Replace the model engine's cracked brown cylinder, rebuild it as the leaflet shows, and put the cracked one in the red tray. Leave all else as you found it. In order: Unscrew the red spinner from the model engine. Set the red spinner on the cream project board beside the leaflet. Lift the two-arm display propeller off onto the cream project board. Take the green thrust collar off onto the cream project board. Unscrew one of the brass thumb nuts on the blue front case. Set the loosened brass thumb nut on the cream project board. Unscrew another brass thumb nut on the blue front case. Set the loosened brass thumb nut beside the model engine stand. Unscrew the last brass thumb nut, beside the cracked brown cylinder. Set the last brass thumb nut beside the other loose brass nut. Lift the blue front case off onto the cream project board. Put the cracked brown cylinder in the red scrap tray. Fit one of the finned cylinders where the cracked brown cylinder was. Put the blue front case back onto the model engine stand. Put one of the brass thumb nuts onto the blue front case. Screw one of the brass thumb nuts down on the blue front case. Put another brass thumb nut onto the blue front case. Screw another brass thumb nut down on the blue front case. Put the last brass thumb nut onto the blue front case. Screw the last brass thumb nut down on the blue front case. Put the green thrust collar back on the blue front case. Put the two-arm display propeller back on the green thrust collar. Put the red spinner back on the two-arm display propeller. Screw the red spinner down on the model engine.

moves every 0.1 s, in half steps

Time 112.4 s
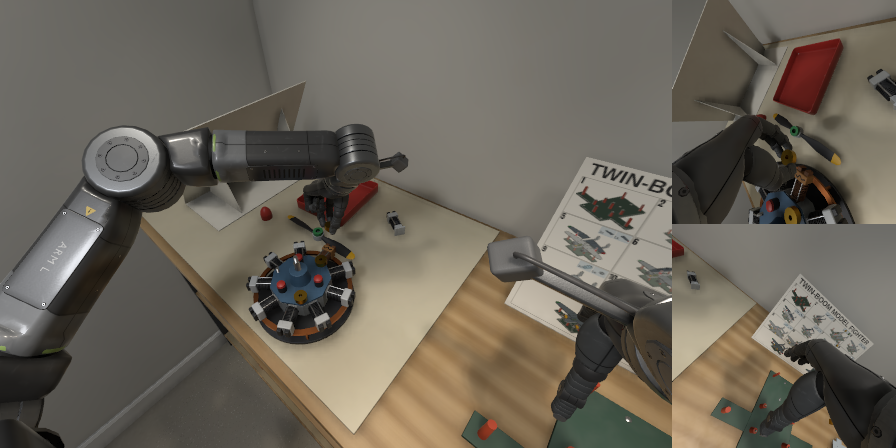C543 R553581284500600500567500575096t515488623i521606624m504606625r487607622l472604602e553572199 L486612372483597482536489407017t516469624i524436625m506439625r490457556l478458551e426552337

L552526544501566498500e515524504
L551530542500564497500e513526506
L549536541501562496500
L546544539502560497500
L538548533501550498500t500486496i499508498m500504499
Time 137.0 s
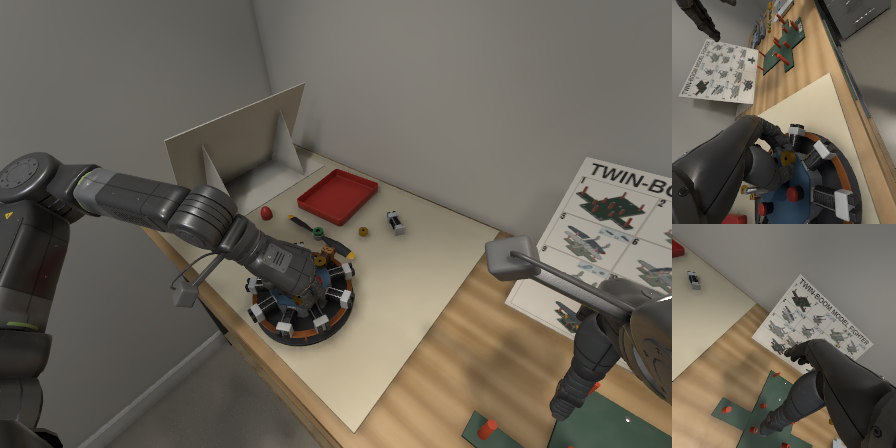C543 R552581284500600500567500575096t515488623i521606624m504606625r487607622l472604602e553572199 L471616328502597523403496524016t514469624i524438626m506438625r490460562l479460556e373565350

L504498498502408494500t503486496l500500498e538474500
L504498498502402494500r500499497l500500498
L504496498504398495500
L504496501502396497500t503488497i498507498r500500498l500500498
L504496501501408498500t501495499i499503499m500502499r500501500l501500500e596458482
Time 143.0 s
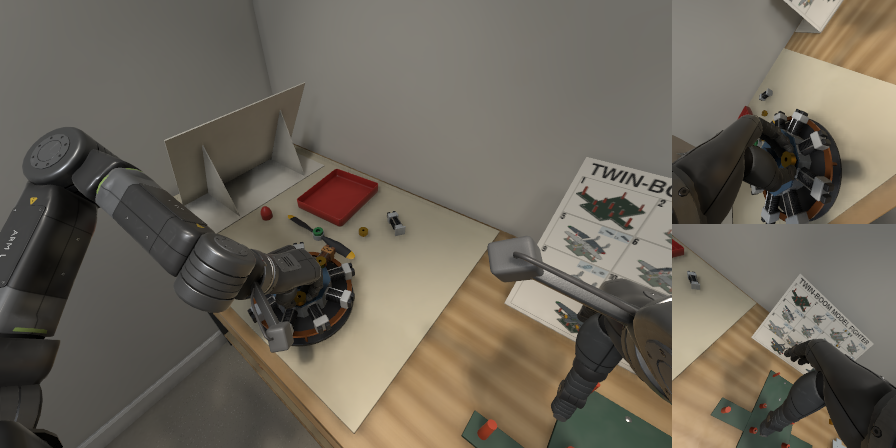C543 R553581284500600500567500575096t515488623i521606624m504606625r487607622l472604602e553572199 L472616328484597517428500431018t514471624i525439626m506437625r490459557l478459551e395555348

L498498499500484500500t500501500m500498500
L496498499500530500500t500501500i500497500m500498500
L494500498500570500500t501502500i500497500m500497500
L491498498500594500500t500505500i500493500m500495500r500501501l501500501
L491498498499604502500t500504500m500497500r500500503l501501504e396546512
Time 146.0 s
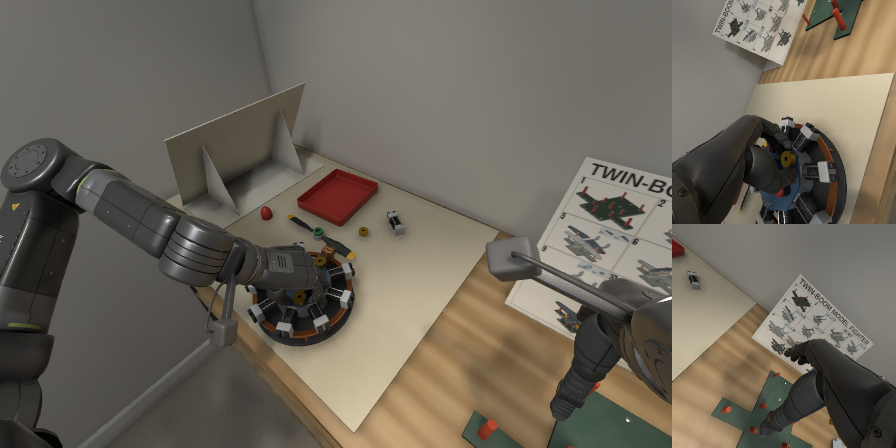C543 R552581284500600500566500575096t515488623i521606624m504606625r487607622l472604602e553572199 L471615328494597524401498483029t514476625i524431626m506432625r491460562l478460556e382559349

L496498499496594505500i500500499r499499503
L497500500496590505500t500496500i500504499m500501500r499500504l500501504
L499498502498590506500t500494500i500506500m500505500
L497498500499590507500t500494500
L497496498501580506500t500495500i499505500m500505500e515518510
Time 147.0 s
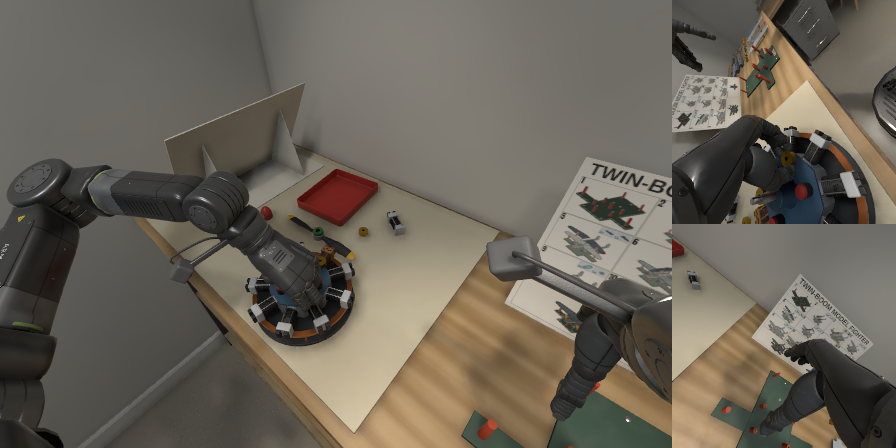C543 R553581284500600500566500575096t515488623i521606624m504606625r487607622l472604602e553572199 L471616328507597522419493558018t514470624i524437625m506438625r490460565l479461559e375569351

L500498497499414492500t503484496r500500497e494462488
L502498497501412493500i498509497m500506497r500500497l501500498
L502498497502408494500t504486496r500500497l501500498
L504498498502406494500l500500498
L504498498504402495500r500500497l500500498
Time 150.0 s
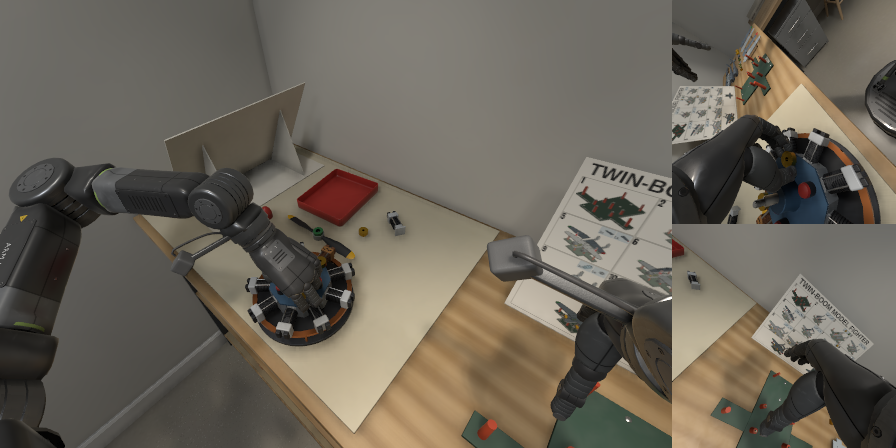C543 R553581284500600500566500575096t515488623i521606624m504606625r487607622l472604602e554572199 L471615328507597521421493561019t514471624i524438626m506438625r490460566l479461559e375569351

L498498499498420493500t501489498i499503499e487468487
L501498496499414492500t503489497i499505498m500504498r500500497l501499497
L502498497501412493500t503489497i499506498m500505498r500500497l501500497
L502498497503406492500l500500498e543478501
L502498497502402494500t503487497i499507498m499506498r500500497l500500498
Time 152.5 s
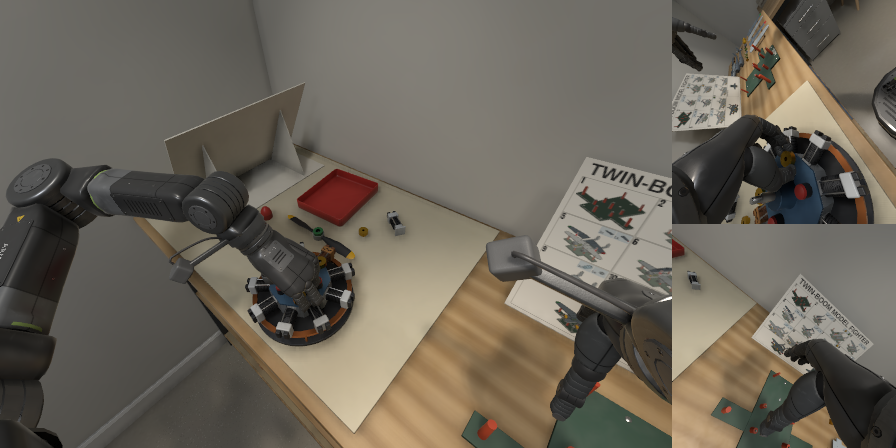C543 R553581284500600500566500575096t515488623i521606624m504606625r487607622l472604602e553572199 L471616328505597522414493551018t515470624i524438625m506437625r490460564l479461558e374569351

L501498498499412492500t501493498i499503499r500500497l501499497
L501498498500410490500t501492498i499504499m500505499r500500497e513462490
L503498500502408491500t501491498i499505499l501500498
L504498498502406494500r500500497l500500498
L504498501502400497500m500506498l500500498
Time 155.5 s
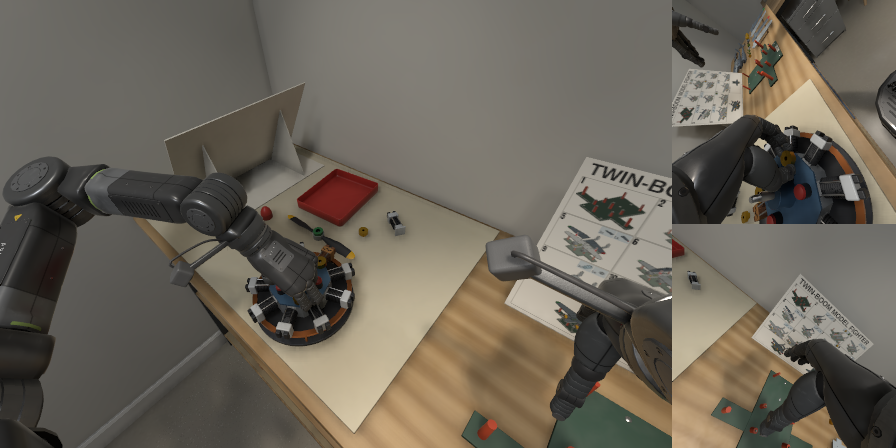C543 R553581284500600500567500575096t515488623i521606624m504606625r487607622l472604602e553572199 L471616328505597522412494547017t514469624i524437625m506438625r490460559l479460553e374568351

L502496497499410492500e501460488
L502496497502410491500r500499498l500499499e521464493
L504496498503406492500e546476500
L504496498502402494500
L504496501502394497500t503487496m500507497r499499499l500499499
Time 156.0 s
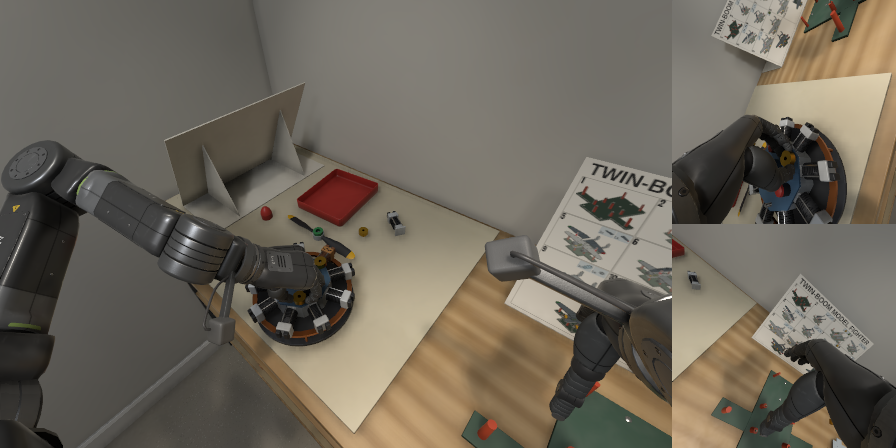C543 R552581284500600500567500575096t515488623i521606624m504606625r487607622l472604602e553572199 L471615328492597522405499468017t513469624i524437625m506438625r491459557l478459552e381560349

L504496501501398498500t502491498i499504499m500504498
L504496501501416498500t501498500i500501500m500501500r500500501l500500501e590460479
L502496501502446501500t500501500i500499500m500499500r501501501l500501501
L500496500502494501500t501501500i500498500m500498500
L497498498500538500500t501501500i500497500m500498500
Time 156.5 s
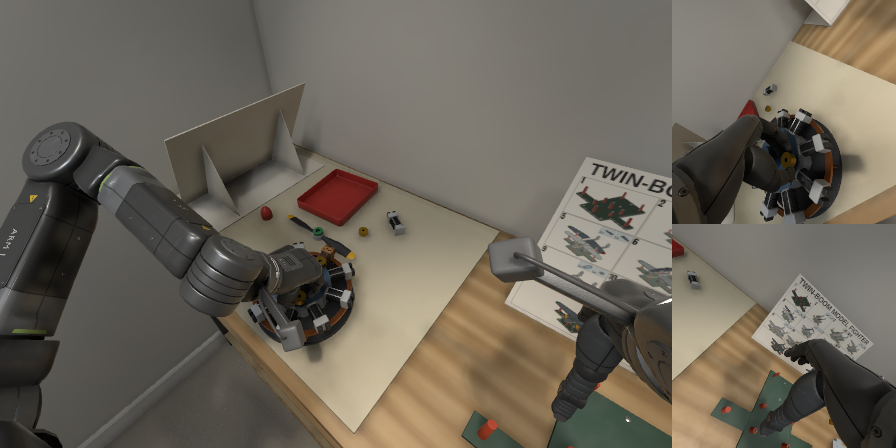C543 R553581284500600500567500575096t515488623i521606624m504606625r487607622l472604602e553572199 L472615328484597518427500432022t512473624i524436625m506437625r491460557l478459552e398553346

L494500498500574500500t501501500i500497500m500497500
L491500498499596502500t501501499m500497500e402546517
L491500498498602503500e404548511
L493498499496600505500e418544507
L497498500496594505500m500498500r500500501l501500501
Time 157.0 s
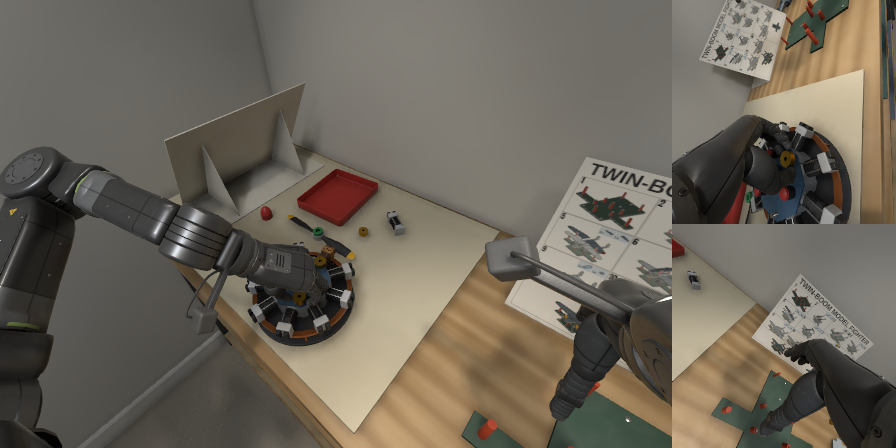C543 R552581284500600500567500575096t515488623i521606624m504606625r487607622l472604602e553572199 L471615328498597524400497506026t514474624i524433625m506433625r491460557l478459552e377563350

L497496500498592506500t501497501i500502501m500504500r499500509l501502507
L497498500499590507500i500503501m500505500
L497498500499588507500t501496501i500504500m500505500
L497498500501574506500t501501500i500506500m500505500
L498498499503548502500i500506500m500506500e519508505
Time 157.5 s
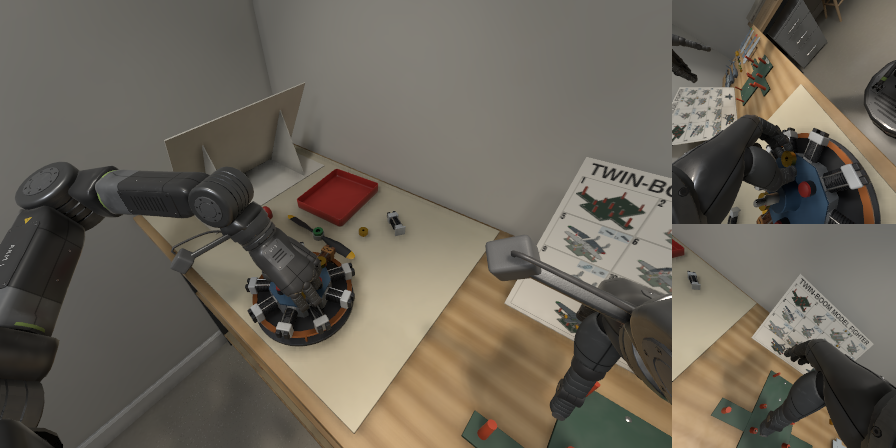C543 R553581284500600500567500575096t515488623i521606624m504606625r487607622l472604602e553572199 L472615328509597520429492570020t515472625i524437626m506439626r490460566l479461559e376571352

L498498499502506501500t500497499i499502499m500501499
L497498498500464497500t500490498i499503498m500502498r500500499
L496498499499432494500t501485496i499505497m500504497r500500497l500500498
L498498499499416492500t502484496i499507498m500506497l501500497e483468489
L502498497499410492500i499508498m500508497r500500497
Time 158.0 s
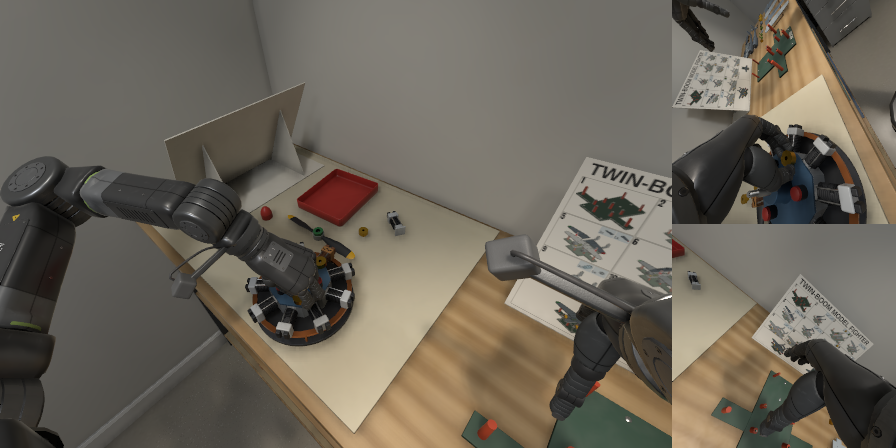C543 R552581284500600500566500575096t515488623i521606624m504606625r487607622l472604602e553572199 L471615328503597523406495533016t514469624i524437625m506439625r490460563l479461557e374567350

L502498497502410491500t503487497r500500497l501499497
L502498497503410492500r500500497
L502498497502406494500t505486497r500500497l500500498e567456492
L504498498502400497500t505486496r500500497l500500498
L504498498503398500500t503490498i499505499m500505498r500500498
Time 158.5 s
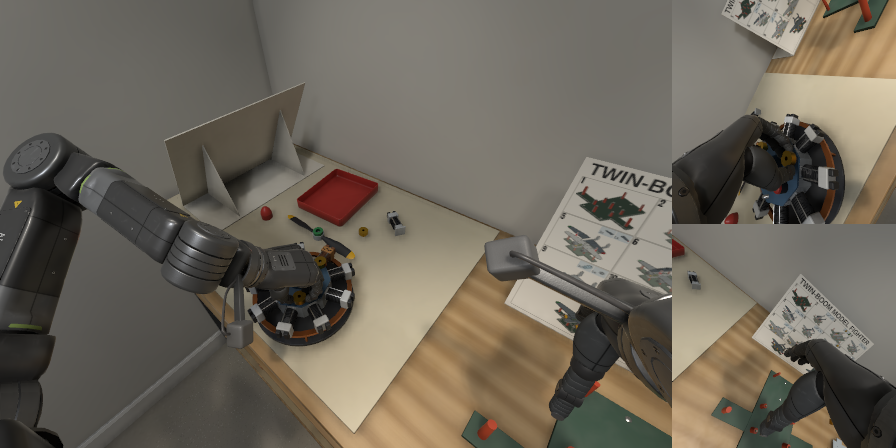C543 R552581284500600500566500575096t515488623i521606624m504606625r487607622l472604602e554572199 L471615328488597520412499453016t513470624i524438625m506439625r490460559l479461553e386557349

L503496500503414500500t501497499i500501499m500502499r500500501l500500501e593458479
L503498500503442500500t500501500i500499500m500499500
L501498498503488500500t501501500i500498500m500499500
L498498496500534500500t501501500i500497500m500498500
L494498498500572500500t501501500i500497500m500498500e425530517
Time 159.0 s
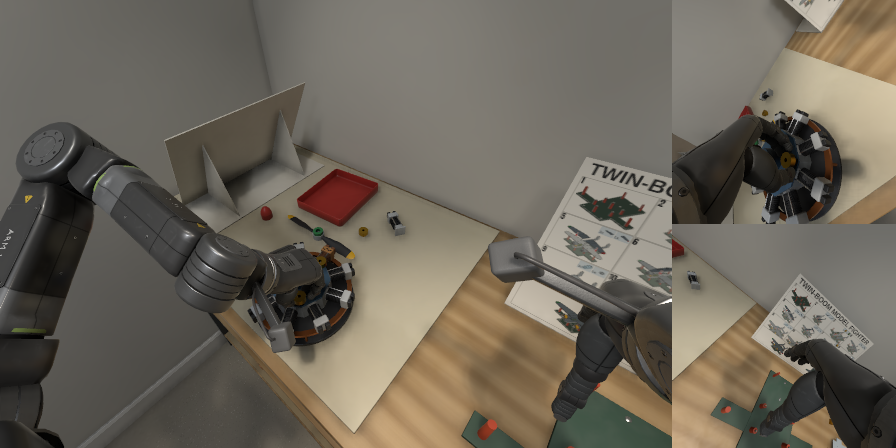C543 R553581284500600500567500575096t515488623i521606624m504606625r487607622l472604602e553572199 L472615328485597519420499439022t512473625i524436625m506437626r490460561l479461555e395553347

L491498498500594500500t502504500i500495500m500494500r500500501l501500501
L493498499499600502500t502503499m500494499r500500502l500500502
L494498498498598503500t502501500m500496500r500499503l500500504
L497498500498594506500i499500500m500499500r500499503e445538505
L497498500498590506500t501497500i499503500m500503500r500500503l500500503
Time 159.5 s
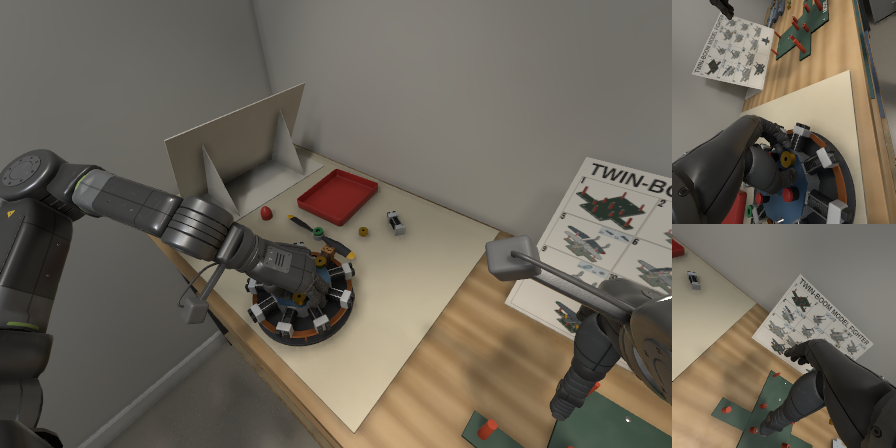C543 R552581284500600500567500575096t515488623i521606624m504606625r487607622l472604602e553572199 L471615328499597524401496511029t515475624i524431625m506431625r490459564l479461558e375564350

L497498500499590507500t500494500i500505500m500505500
L496498499499590507500i500505500m500505500
L497498500501578506500t500496500i500505500m500505500e521520509
L498498499502556504500t500501500i500505500m500505500
L500498497502514501500i500501500m500505500
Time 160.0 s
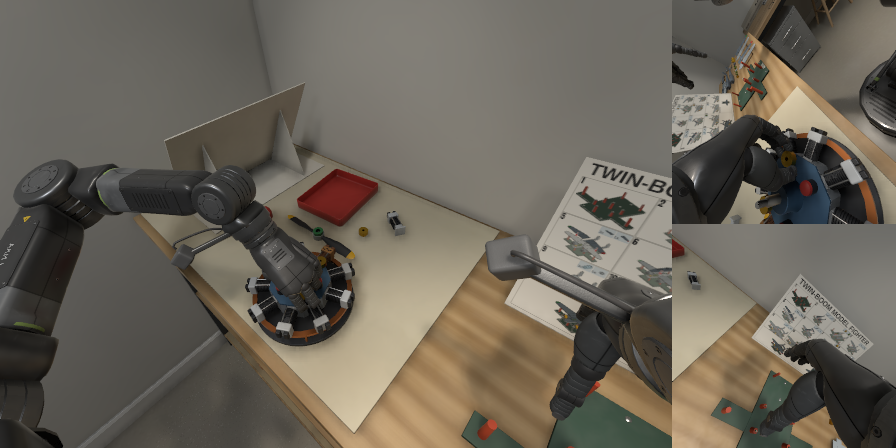C543 R553581284500600500566500575096t515488623i521606624m504606625r487607622l472604602e553572199 L472615328510597520432492572020t516473625i524438626m506438626r490460566l478461560e376570351

L500498497500472497500t500494499i499502499m500501499
L498498499499436494500t501487497i499504499m500501499r500500498l501500498
L498498499499418494500t501482495i499506498m500504497r500500497e486468489
L501498498501412493500t502484495i499507498m499506497l501500497
L502498497502412491500t502487497r500500497
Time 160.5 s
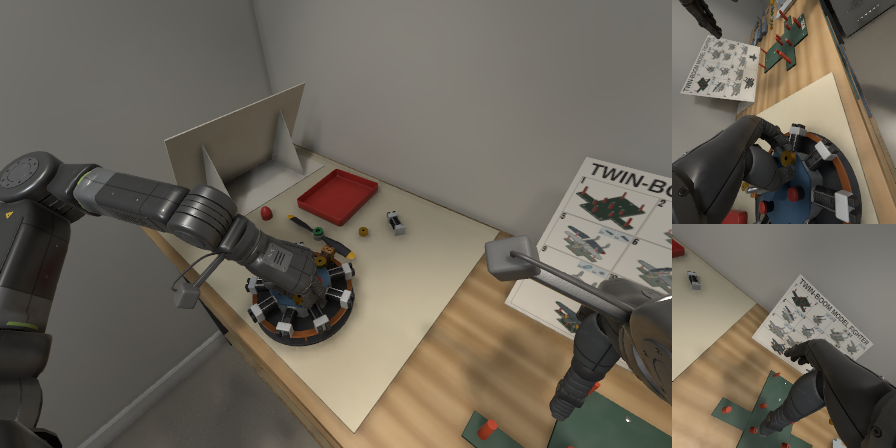C543 R552581284500600500567500575096t515488623i521606624m504606625r487607622l472604602e553572199 L471615328501597523402496521017t514470624i524438626m506438625r490460563l479461557e374565350

L502498497502406491500t502490497i499506498m500506498r500500497l501500497e541478499
L504498498502402494500t503488497i499507498r500500497
L504498501501396496500t503486496m500507497r500500497l500500498
L504498501501396498500t503489497i499505498m499506498
L504496501501412498500t501496499i500501499m500502499r500500501
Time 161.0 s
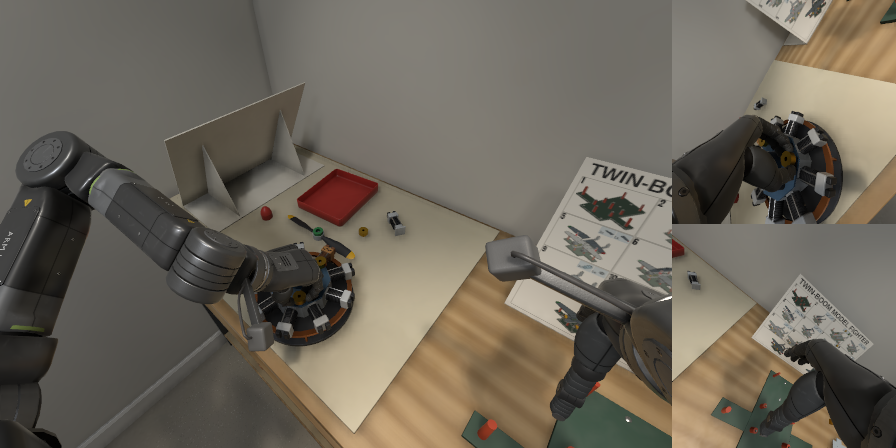C543 R553581284500600500567500575096t515488623i521606624m504606625r487607622l472604602e553572199 L472615328486597519420500440018t514471624i524439625m506438625r491460559l479461554e391557349

L502496501502434501500t500501500i500499500m500499500l500500501e573472481
L500496500502464501500t500501500i500498501m500498500
Lt500501500i500497501m500498500
Lt501502500i500497500m500497500
Lt501503500i500496500m500496500
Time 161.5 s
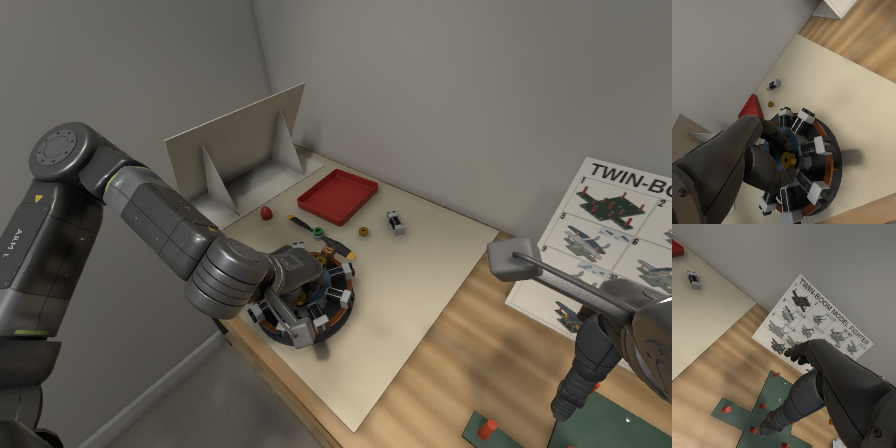C543 R553581284500600500566500575096t515488623i521606624m504606625r487607622l472604602e553572199 L472615328482597516435500424024t514474624i524436625m506434625r491460561l479461555e400553346

Li500496500r500500501l501500501
Lt500501500r500500502l500500502
L496500499500512500500
L496500499500530500500t501499500r500500502l500500502
L494500498498558499500r500500502l500500502
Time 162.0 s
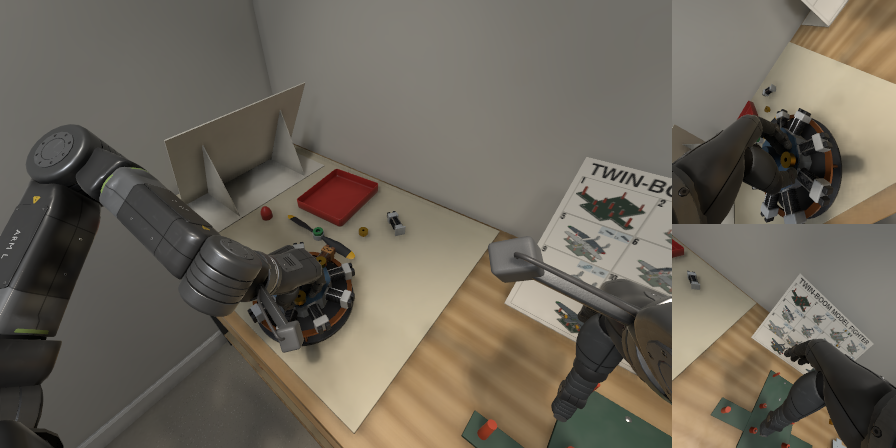C543 R553581284500600500567500575096t515488623i521606624m504606625r487607622l472604602e553572199 L472615328483597518426500433028t515475624i524432626m506432625r491460563l479461557e398554347

L492500497498584499500e410538518
L491498498499600502500r499500502l500500502e395546517
L493498499498602503500e407542508
L496498499496598505500r500500502
L497498500496594505500
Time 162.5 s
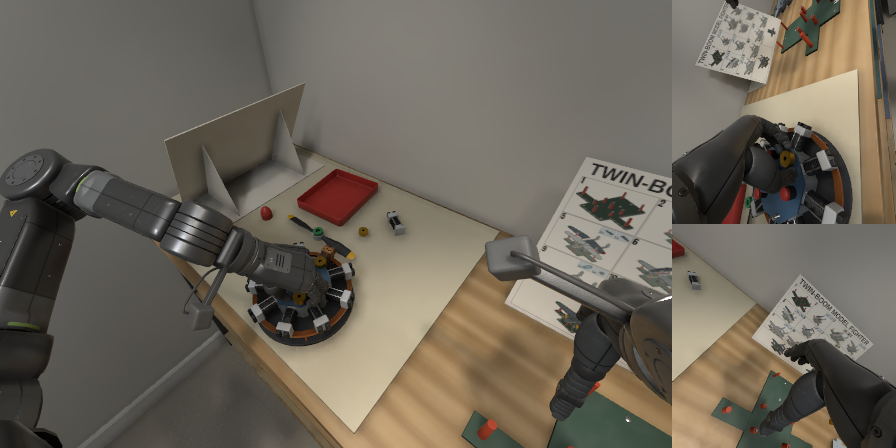C543 R552581284500600500566500575096t515488623i521606624m504606625r487607622l472604602e553572199 L471616328499597523401496511028t515475624i524432626m506432625r490460566l478461560e377564350

L497498500498590506500t500495500i500506500m500505500
L497496500501592506500
L497498500501584506500t500495500i500506500m500505500
L497498500502568504500t500501500i500502500m500506500e521512506
Lt500499499i499503499m500501499
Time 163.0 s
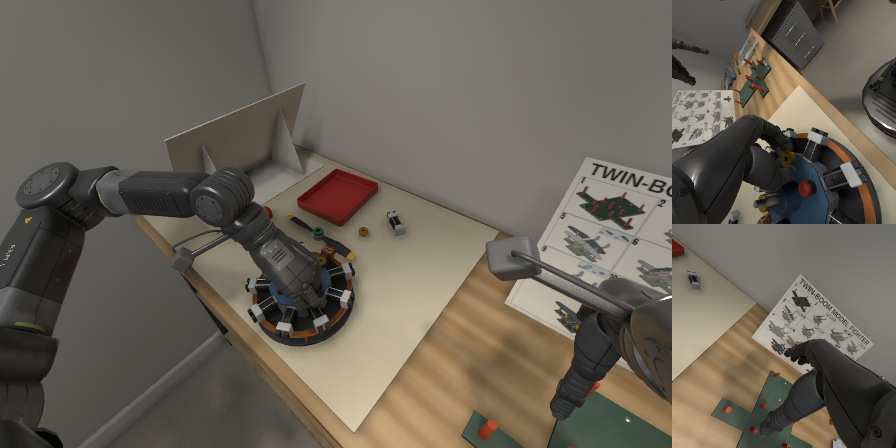C543 R553581284500600500566500575096t515488623i521606624m504606625r487607622l472604602e553572199 L471615328510597520430492571020t516472625i524437626m506438626r490460566l479461560e376571352

L498498499500494500500t500493498i499505498m500502498r500500499l500500499
L498498499500454497500t500488497i499506498m500503498r500500497l501500497
L500498497499426494500
L500498497499412492500m500504499r500500497l501499497
L501496498500412490500t502490497i499506498r500500497l501500497
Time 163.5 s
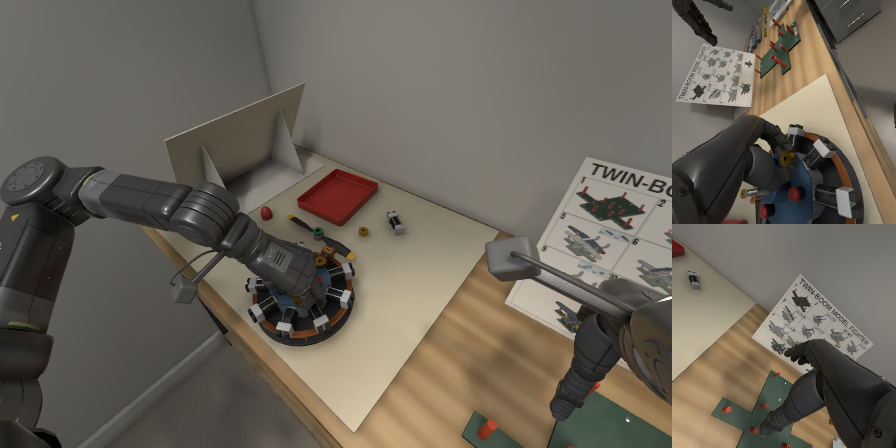C543 R552581284500600500567500575096t515488623i521606624m504606625r487607622l472604602e553572199 L471616328502597523404496528017t514470624i524438625m506437625r491460563l479460556e374567350

L502496497502410491500t503490497m500505498r500500497l500500498e525462494
L502498497502408494500i498507498r500500497l500500498
L504498498502402494500t504488497m500506497r500500497l500500498
L503496500502398497500t504487497i498508498m499507497l500499498e598448486
L504496501501404498500t502493499i499504499m500504499r500500499l500500499
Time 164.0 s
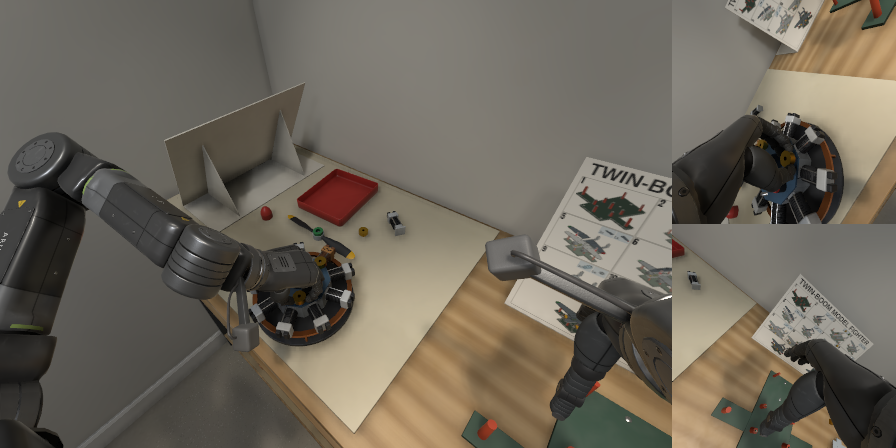C543 R553581284500600500566500575096t515488623i521606624m504606625r487607622l472604602e553572199 L471615328488597520414500448017t514470624i524438626m506438625r491460558l479460553e387557349

L503496500502420501500t500499500i500501500m500500501r500500501l500500501
L500496500500454500500t500501500i500499500m500498500
L498498499500502500500i500498500m500498500
L496498499499546502500t501501499i500497499m500498499r500500501e453516511
L492498497499582502500t501502500i500497500m500497500
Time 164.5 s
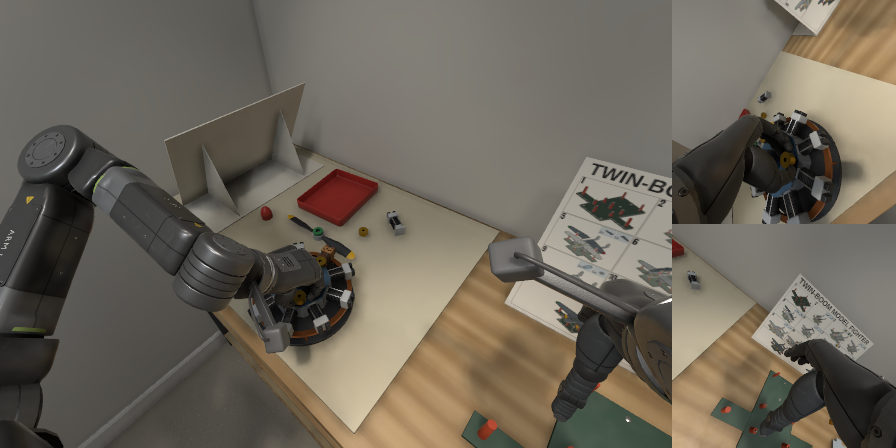C543 R553581284500600500566500575096t515488623i521606624m504606625r487607622l472604602e553572199 L472615328486597519418499443022t514473624i524436625m506435625r491461560l479460554e394554347

L491498498500598500500t500503500i500497500m500497500e399544515
L493500499499600502500t500502500e404546511
L494500501496596505500t500501500i500497500m500498500r500500502l500500502
L497498500498592506500t501500500i500498500m500499500r499499504
L497498498498590506500t501495500i499505500m500505500r499499505l500501505
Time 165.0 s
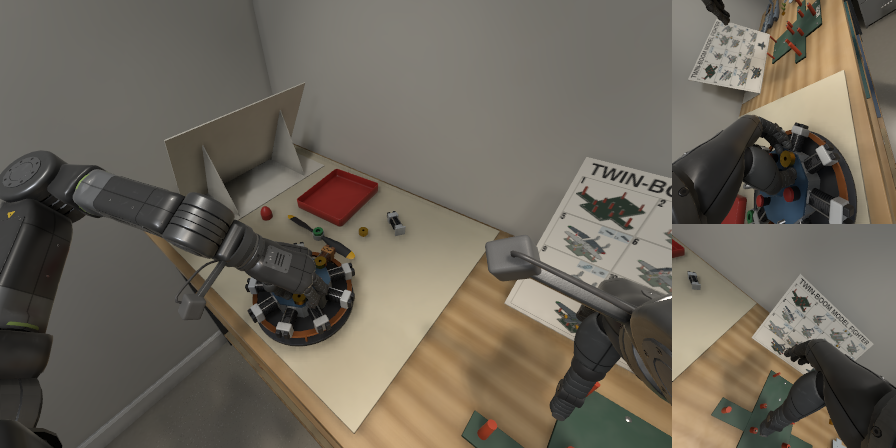C543 R552581284500600500567500575096t515488623i521606624m504606625r487607622l472604602e553572199 L471615328501597524403496524028t514475624i524432625m506432625r490460563l479460556e375565350

L497498500499590507500i499505500
L497498500499584507500i500505500m500505500r500500502
L497498500501572506500t500501500i500505500m500505500e519514508
L498498499502546501500i500501500m500505500
L498498499501502498500t500495499i499503499m500501499
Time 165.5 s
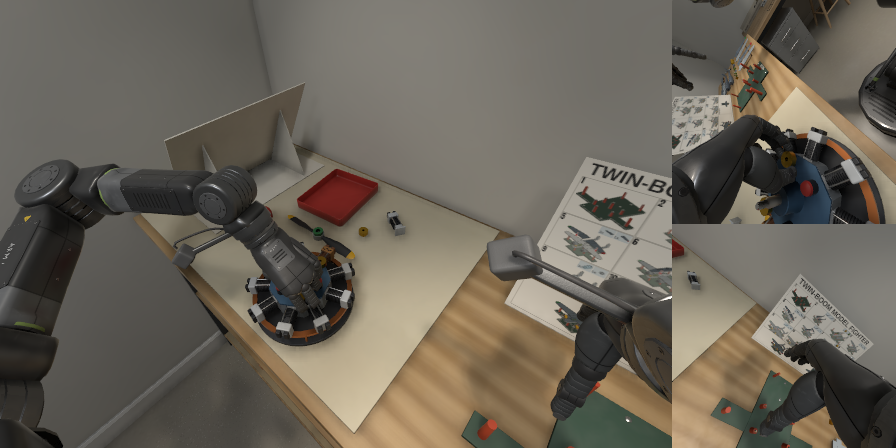C543 R553581284500600500567500575096t515488623i521606624m504606625r487607622l472604602e553572199 L472615328510597520431492572020t515473624i524437626m506440626r490460566l478461559e376570351

L497498498500460497500t501489498i499505498m500503498r500500498l501499498
L498498499498430496500t501488497m500503498r500500497
L500498497499414494500t502490498i499506498r500500497l501499497
L500498497501410493500t503490497m500505497r500500497
L502498497502410491500t503489497i499508498m500506497r500500497l500500498e522460492
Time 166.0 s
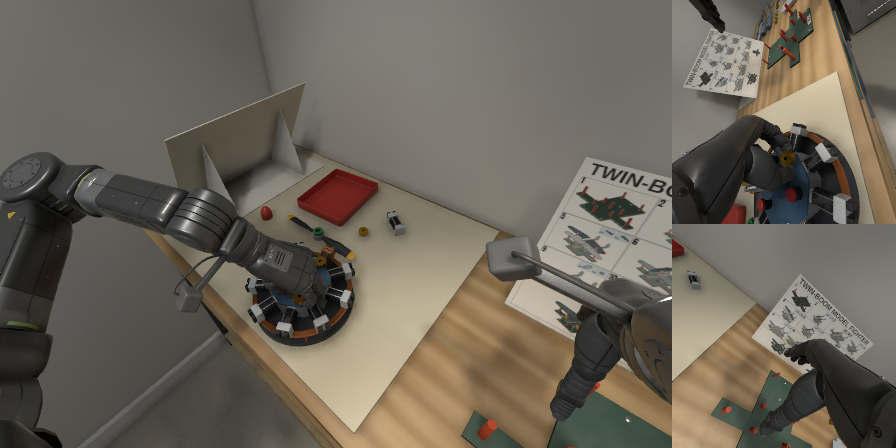C543 R553581284500600500567500575096t515488623i521606624m504606625r487607622l472604602e553572199 L471615328500597523401496516017t513470624i524437625m506438625r490460562l479460556e374565350

L502498497503410492500t504488497m499507497r500500497l500500498
L502496497505404494500r500500497l500500498
L504496498502398497500r500499497l500499498e595448486
L504496498501400498500t503492498i499505498m500504498r500500499l500500499
L503496500503418500500t501498500i500501500m501501500r500500501l500500501
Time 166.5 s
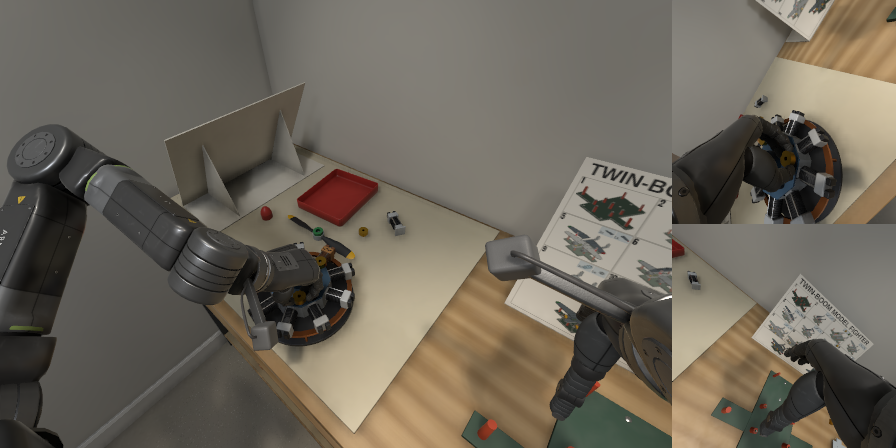C543 R553581284500600500566500575096t515488623i521606624m504606625r487607622l472604602e553572199 L472615328485597518422499438017t513470624i524437625m506439625r490460559l478460553e391554347

L501498498503446500500t500501500i500499500m501499500
L500498497503492500500t500501500i500498500m500498500
L497498498500536500500t501502500i500497500m500498500e467510507
L494498498500570500500t501502500i500497500m500498500
L493498499500590500500t501503500i500497500m500497500
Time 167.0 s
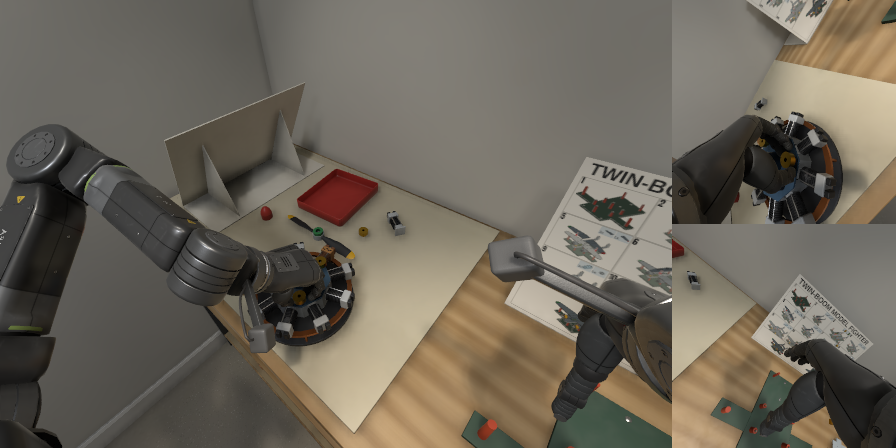C543 R553581284500600500567500575096t515488623i521606624m504606625r487607622l472604602e553572199 L472615328488597521412500453024t513473624i524434626m506435625r490460560l478460554e391554347

L493500499499596502500t500501500
L494498501498594503500t502495500i499505500m500504500r500500506l501501505e424542506
L496498499498588506500
L498496499498582506500t502495500i500506500m500505500
L498496499499564504500t501499500i500502500m500501500
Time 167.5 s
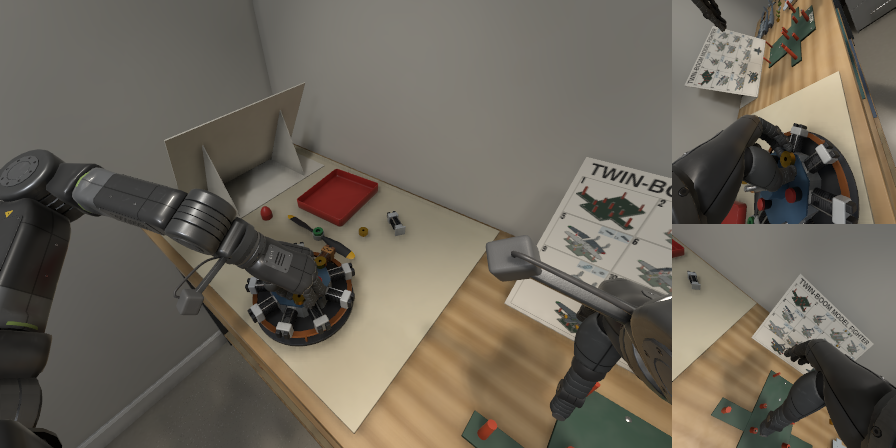C543 R553581284500600500567500575096t515488623i521606624m504606625r487607622l472604602e553572199 L472615328502597523404495527019t515472625i524437626m506438626r490460566l479461559e374564350

L497498500499546502500t500493498i499504498m500502498r500500499l500500499
L497498498500524500500t500487496i499506497m500504497r500500497l500500497
Lt500485495i499508497m500506497
Lt499489497i499506499m500504499r500500497l501500497
Lt499491498i499505499r500500497
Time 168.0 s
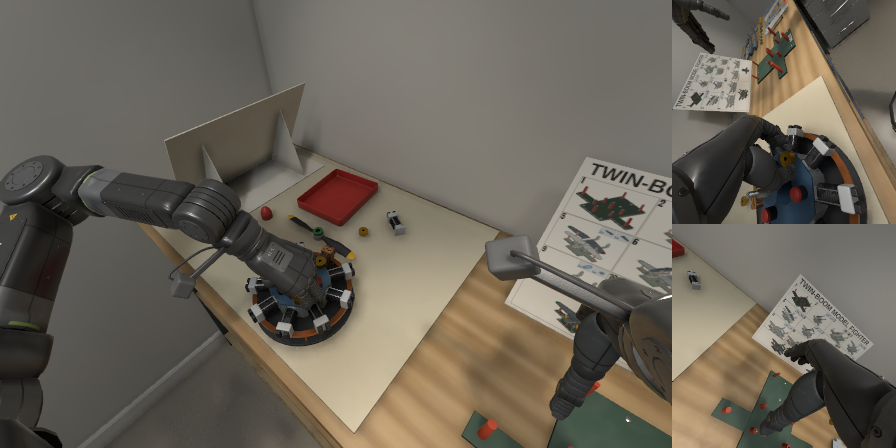C543 R552581284500600500566500575096t515488623i521606624m504606625r487607622l472604602e553572199 L471615328505597522409495541017t515470624i524438625m506438625r490460562l479461556e373567350

Ll501499498
L498496499500488500500r500500497l500500498
L500496500501472498500l500500498
L501496498501452496500r500499497l500500498e508474493
L501496498502432494500
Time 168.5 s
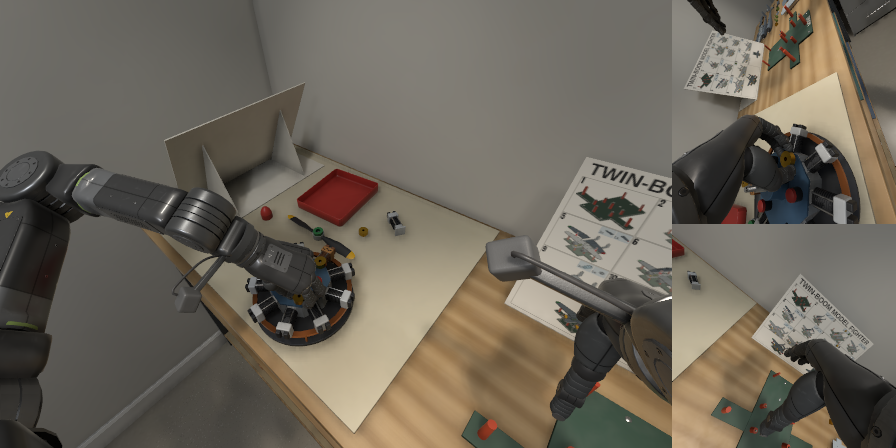C543 R553581284500600500567500575096t515488623i521606624m504606625r487607622l472604602e553572199 L471615328501597523402497519018t514470624i524438625m506438625r491460558l479460553e374564350

L501496498502420494500
L503496500502410494500r499499499l500499499
L503496500502404497500e586452489
L504496501501402498500t501492498i499504499
L503496502501414498500t500496499i499502499m500502499e587454480
